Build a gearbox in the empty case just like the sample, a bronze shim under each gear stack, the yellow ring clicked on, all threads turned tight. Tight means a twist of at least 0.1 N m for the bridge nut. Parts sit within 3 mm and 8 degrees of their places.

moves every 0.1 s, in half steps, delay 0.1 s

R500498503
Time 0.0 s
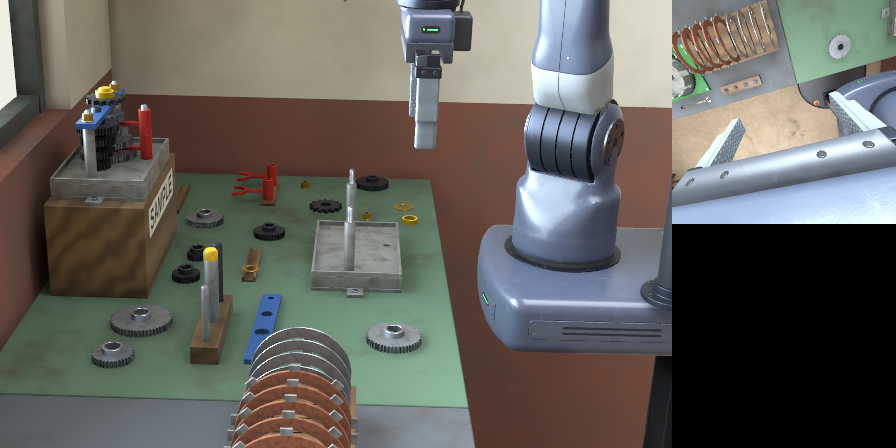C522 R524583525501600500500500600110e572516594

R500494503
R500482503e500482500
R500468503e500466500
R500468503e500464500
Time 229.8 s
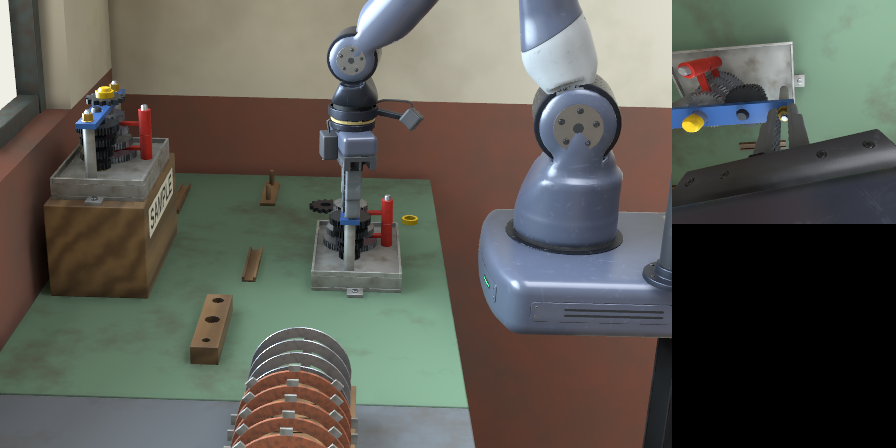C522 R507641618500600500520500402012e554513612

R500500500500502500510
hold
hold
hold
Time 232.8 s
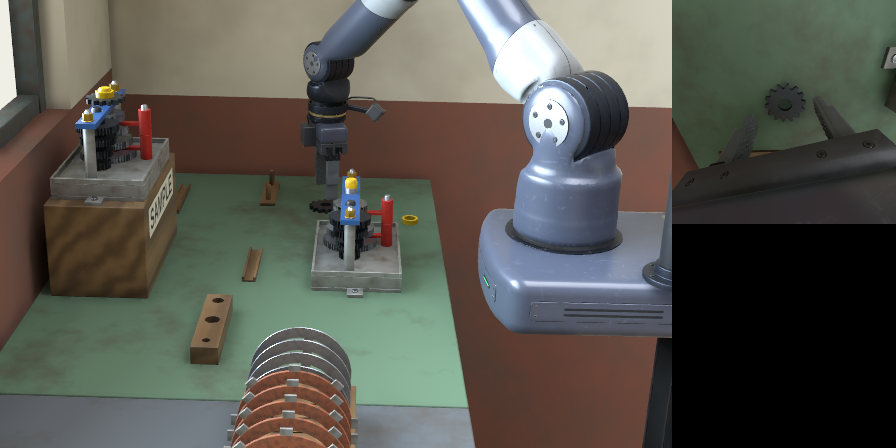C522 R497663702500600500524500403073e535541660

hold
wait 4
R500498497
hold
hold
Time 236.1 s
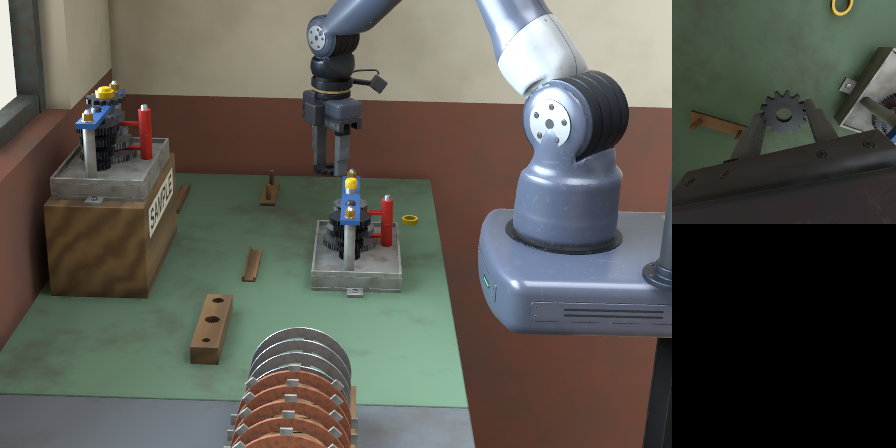C522 R498648692500600500561500421051e540531651

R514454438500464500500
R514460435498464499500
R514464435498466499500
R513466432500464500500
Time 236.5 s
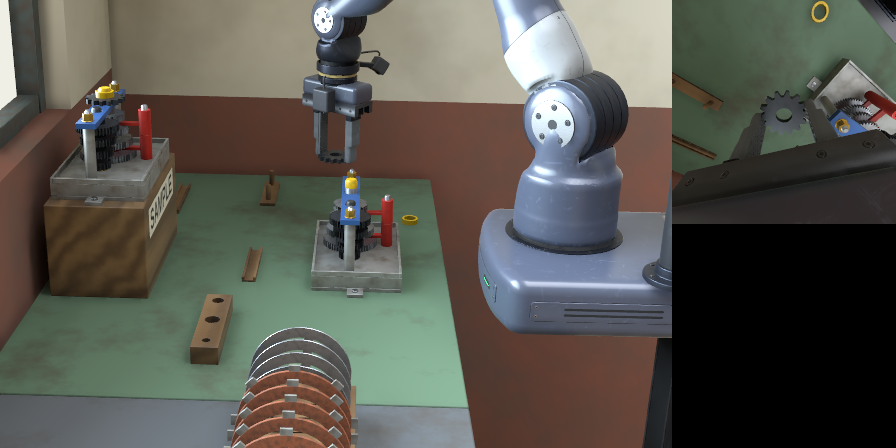C522 R501639678500600500580500440050e546522640

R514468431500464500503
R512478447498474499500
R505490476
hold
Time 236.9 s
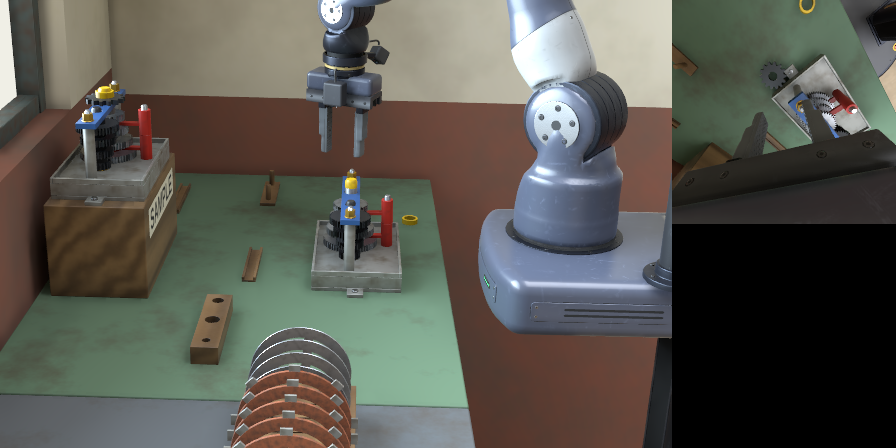C522 R504633666500600500591500460046e553516630

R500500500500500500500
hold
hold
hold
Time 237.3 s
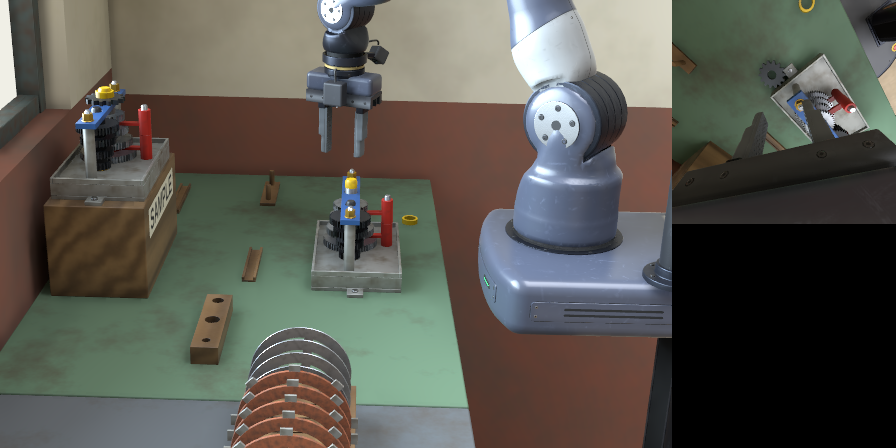C522 R503633666500600500592500460046e553516629

R499492504500496500505
R496490512500492500518
R491502526500486500500
R485522536500480500524
R484548535500474500500
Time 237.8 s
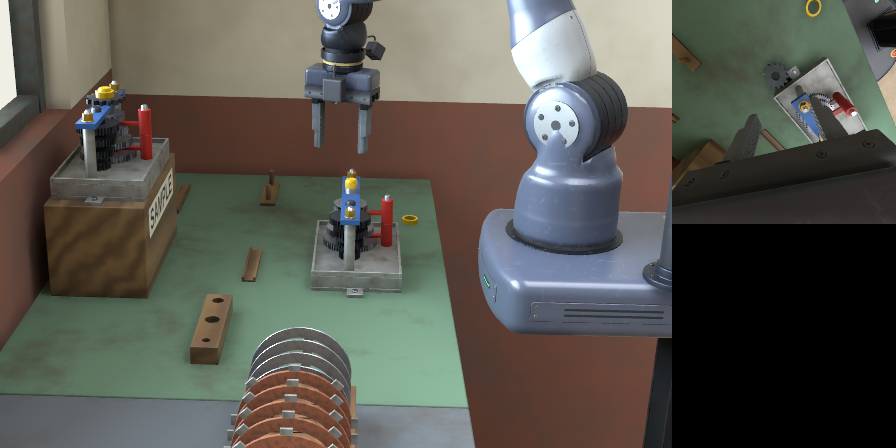C522 R502633668500600500594500465064e552517631

R489570524500470500515
R495582514500468500500
R497582508500468500500
R500574503502476501500
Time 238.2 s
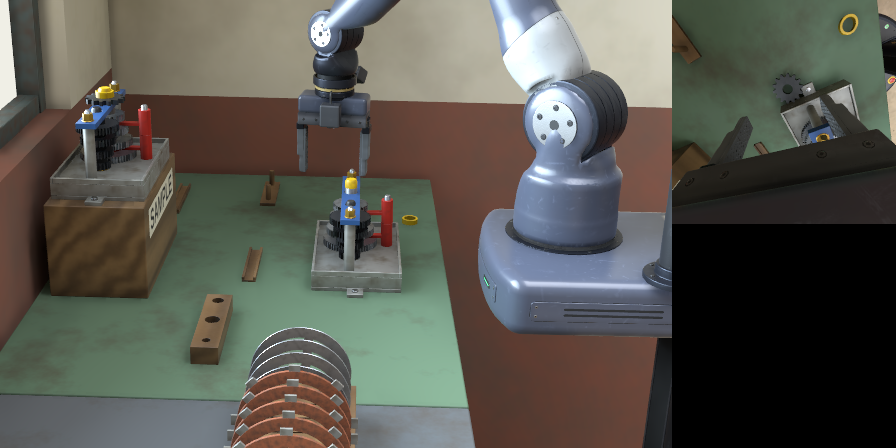C522 R500647674500600500599500487088e543524640

R502564501502488501500
R501546498500496500500
R501530498
R500514500
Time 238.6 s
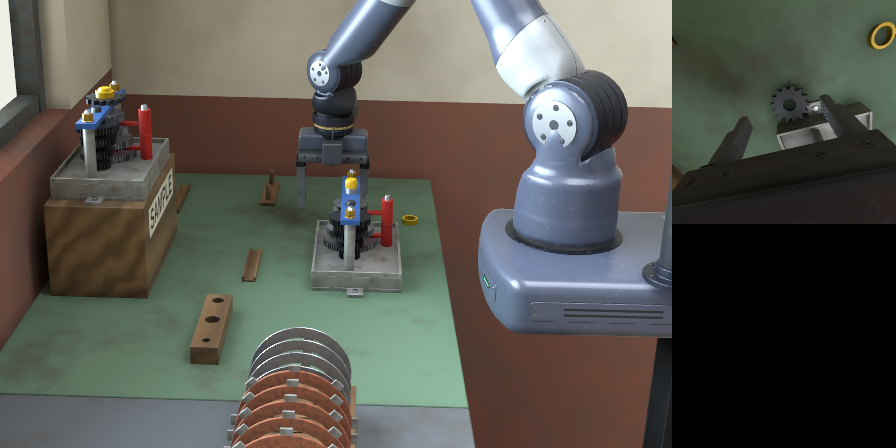C522 R500661675500600500600500498088e536531646

hold
hold
hold
R501514498
R501528498
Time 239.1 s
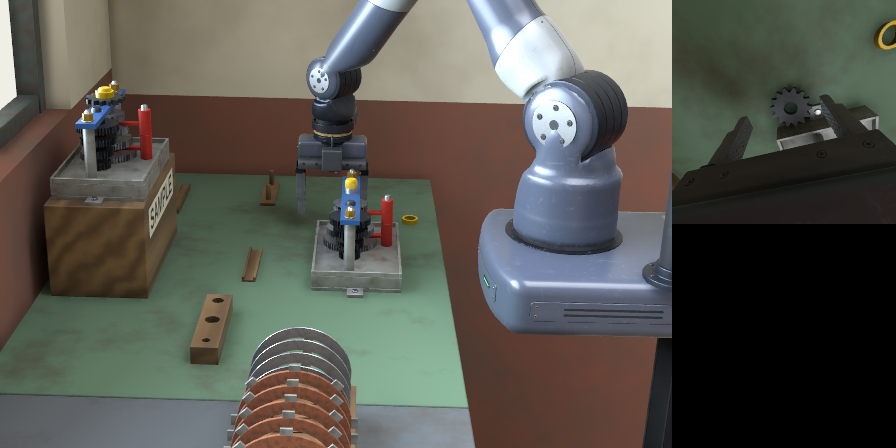C522 R499663675500600500600500498088e535532647

R501532498
R503526500
R503516500
hold
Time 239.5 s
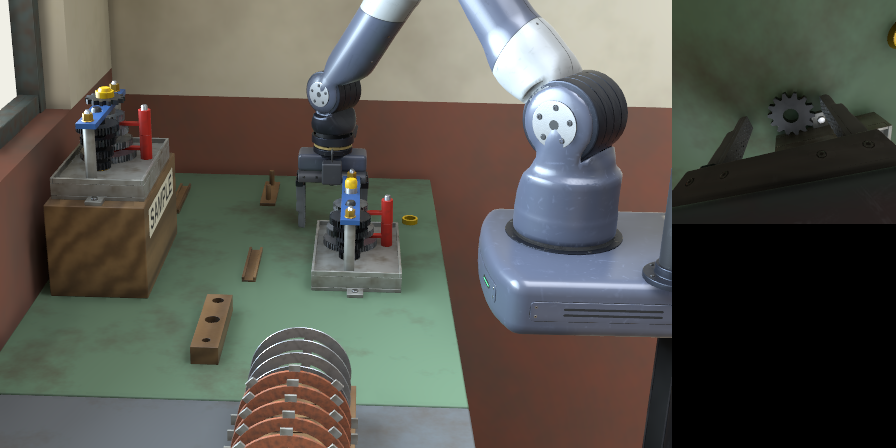C522 R500669675500600500600500498088e531536649

hold
R500498500502500501460
R500498500502500501460
R501498498500500500464
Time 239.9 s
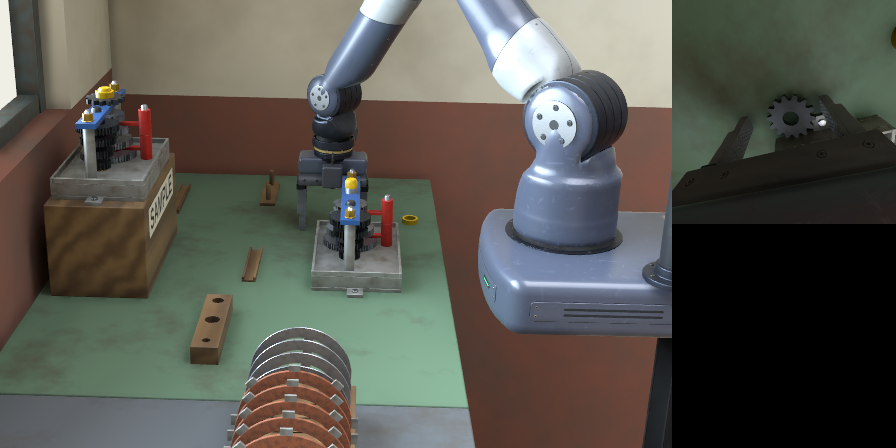C522 R500670675500600500600500498082e531536649

hold
hold
hold
hold
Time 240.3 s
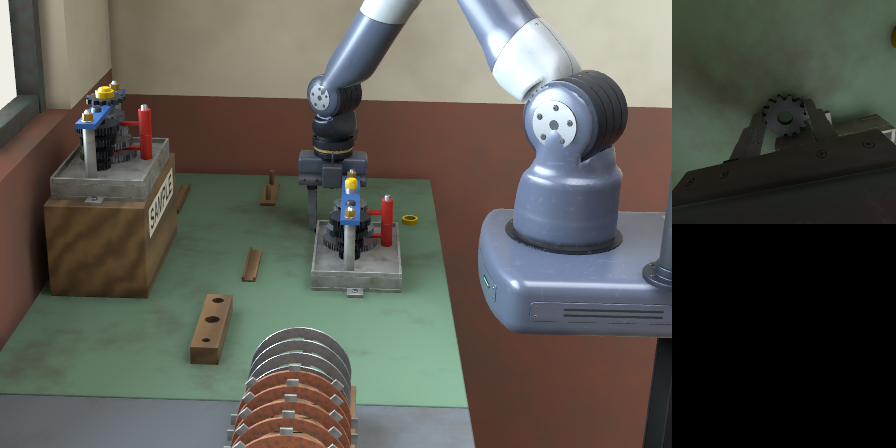C522 R500670674500600500600500498051e531536649

hold
R500500500500500500493
R500500500500500500504
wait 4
R503486500
R503468500
R501450498
R500438500
